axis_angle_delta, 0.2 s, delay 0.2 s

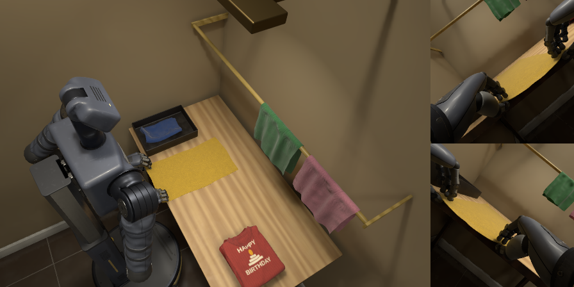R 239 4 810, 61 6 -79, 79 9 61, 6, tips 15 36 124, 21 57 125, 4 57 125, -12 56 122, -28 58 109. L 266 188 810, 57 -23 -79, -73 29 -62, 8, tips 16 -34 124, 21 -56 126, 4 -57 126, -13 -55 122, -28 -57 110. Base. Camera -33 -696 2248, 38 45 -81, 80 -60 4

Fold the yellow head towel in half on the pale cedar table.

right position: 0.1 0.0 0.2; gripper: 0.0; thumb: 0.0 0.7 0.0; index: 0.0 -0.9 0.0; middle: 0.0 -0.9 0.0; ring: 0.0 -0.8 0.0; little: 0.1 -0.8 0.0
left position: 0.0 -0.1 0.2; gripper: 0.0; thumb: -0.1 -0.7 0.0; index: 0.0 1.0 -0.2; middle: 0.0 0.9 0.0; ring: 0.0 0.8 0.0; little: 0.0 0.8 -0.1
base: 0.0 0.0 0.0
